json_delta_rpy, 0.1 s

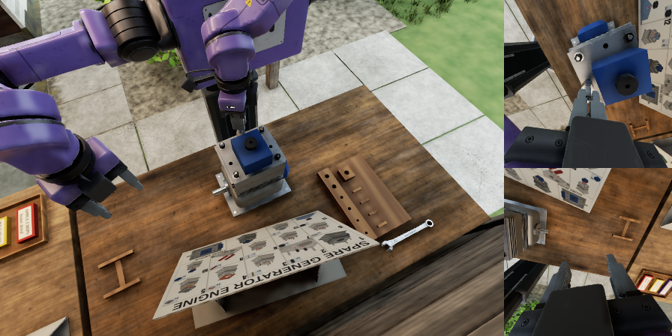R 389 -383 1126, 0 0 -100, 42 -91 0, 60. L 290 -104 1069, 0 0 -100, 85 -53 0, 9. Base. Camera 643 -215 1539, -43 16 -89, 42 91 -4

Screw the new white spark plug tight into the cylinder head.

{"left": {"position": {"x": 0.0, "y": -0.8, "z": -2.4}, "grip": 0.07}}
